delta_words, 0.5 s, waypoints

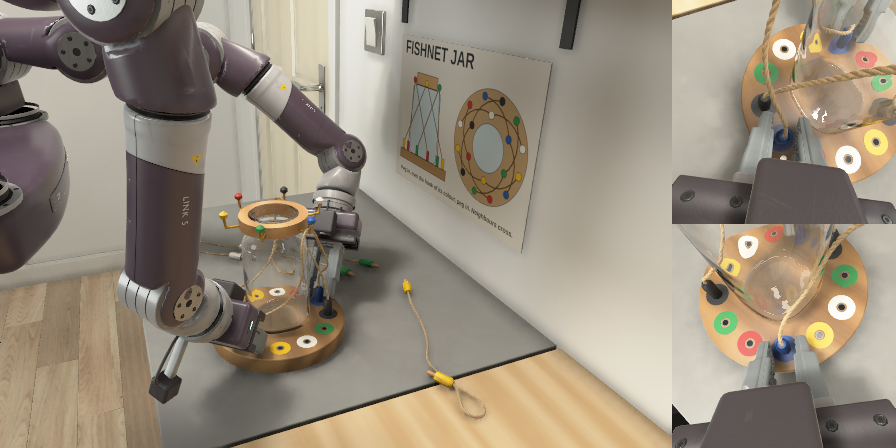R -116 444 598, 23 74 63, 94 0 -34, 23. L -25 441 720, -16 73 -66, -97 0 24, 23. Base. Camera 487, 0 42 91, 100 0 0

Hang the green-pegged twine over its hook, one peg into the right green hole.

R left 3 up 4 near 7 tipaway 0 L right 1 up 3 away 7 tipaway 0 open 1 B500500500
